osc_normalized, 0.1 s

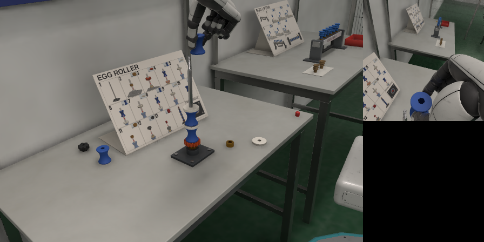R 603 176 398, 45 -9 -89, -18 -98 0, 10, tips 21 44 176, 22 88 178, 10 64 89, -14 61 79, -31 60 72. Base. Camera 99 982 617, 52 -73 -44, -83 -56 -5

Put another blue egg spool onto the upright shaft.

[0.061, -0.010, -0.010, 0.003, -0.002, 0.012, 1.00, 0.000, 0.000, 0.000, 0.000, 0.000, 0.000, 0.000, 0.000, 0.000, 0.000, 0.000, 0.000, 0.000, 0.000, 0.000, 0.000, 0.000, 0.000]
